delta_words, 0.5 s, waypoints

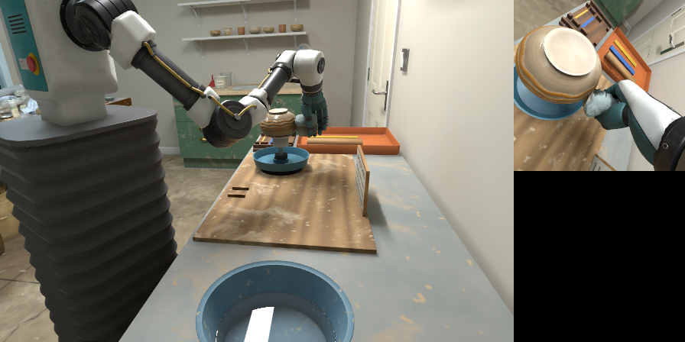R 161 268 1008, 6 97 -21, 18 20 96, 0, tips 17 46 121, 22 59 125, 4 55 125, -13 51 122, -28 54 109. Base. Camera 412, -2 36 93, 100 5 0

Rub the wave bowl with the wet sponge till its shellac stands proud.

R left 2 up 30 away 78 ccw 17 tipright 6t501521489i498483493m500494496 B500500500
